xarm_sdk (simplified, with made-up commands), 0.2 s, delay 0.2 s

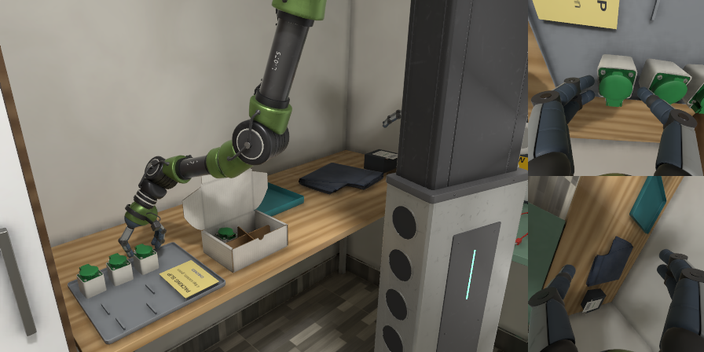R 427 -350 291, 53 41 -74, 37 68 64, 118, tips 0 -68 146, 12 67 147, -12 67 147. L 441 555 73, 16 6 -99, -31 95 1, 60, tips 0 39 146, 12 -38 146, -12 -38 146. Base. Camera -629 618 653, 86 -36 -35, -40 -92 -3
right.set_servo_cartesian([426.6, -349.9, 291.2, 139.4, 11.9, 141.1])
right.set_gripper_position(796)
right.move_thumb(0.0, -68.3, 145.8)
right.move_index(11.5, 66.9, 146.5)
right.move_middle(-11.5, 66.9, 146.5)
left.set_servo_cartesian([441.2, 555.2, 72.8, 179.7, 9.7, -162.0])
left.set_gripper_position(405)
left.move_thumb(0.0, 39.4, 145.6)
left.move_index(11.5, -37.6, 146.3)
left.move_middle(-11.5, -37.8, 146.4)
base.move(0.0, 0.0, 0.0)

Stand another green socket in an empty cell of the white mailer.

right.set_servo_cartesian([426.7, -349.9, 291.1, 139.4, 11.9, 141.1])
right.set_gripper_position(792)
right.move_thumb(0.0, -68.2, 145.8)
right.move_index(11.5, 66.2, 147.0)
right.move_middle(-11.5, 66.2, 147.0)
left.set_servo_cartesian([440.9, 555.1, 54.2, 179.7, 9.7, -162.0])
left.set_gripper_position(330)
left.move_thumb(0.0, 36.8, 145.7)
left.move_index(11.5, -36.2, 146.3)
left.move_middle(-11.5, -36.4, 146.4)
base.move(-0.1, 0.0, 0.0)
